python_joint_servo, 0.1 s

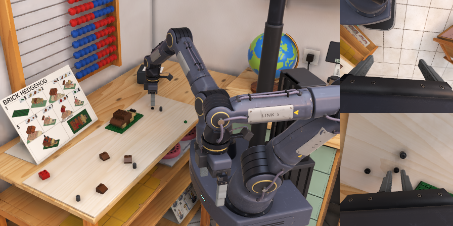R joints 78 43 -1 65 -4 52 -62, 169 -737 48, 0 0 -100, 24 97 0, 20. L joints -14 -22 -5 121 -22 85 13, 241 269 338, 0 0 -100, 0 100 0, 110. Torso joints 535. Base. Camera 564 1016 1021, -23 -83 -50, -97 26 1
right.servo_j([1.358, 0.746, -0.010, 1.141, -0.077, 0.916, -1.090])
right.gripper.move(0.020)
left.servo_j([-0.246, -0.383, -0.083, 2.116, -0.378, 1.478, 0.219])
left.gripper.move(0.110)
torso.move(0.535)
base.move(0.000, 0.000, 0.000)

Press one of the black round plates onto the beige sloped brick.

right.servo_j([1.360, 0.775, -0.011, 1.137, -0.076, 0.890, -1.091])
base.move(0.000, 0.000, 0.001)
